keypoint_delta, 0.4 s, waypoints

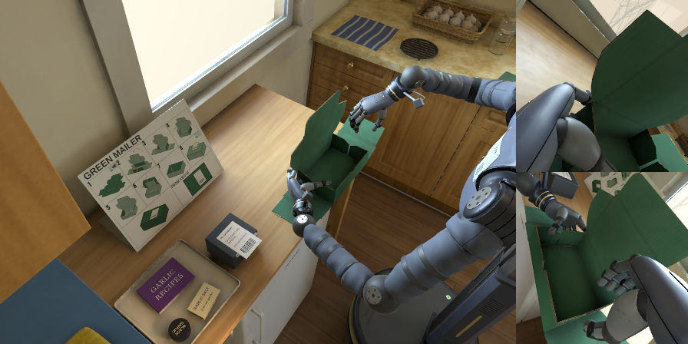R 370 902 973, -10 99 -5, -98 -11 -15, 52, tips 15 13 124, 21 80 125, 4 81 125, -12 82 122, -28 84 109. L 179 1001 858, 62 7 78, 78 -3 -62, 96, tips 19 30 115, 17 -104 124, 4 -99 126, -10 -40 66, -23 -39 59. Base. Camera 1957, 0 76 65, 100 0 0

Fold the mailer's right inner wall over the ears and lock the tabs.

R526485574464505507484482445t500499500i500500500m500500500r500500500l500500500 L502507499499503500500497501t482500498i500497499r500500500l500500501 B500500500
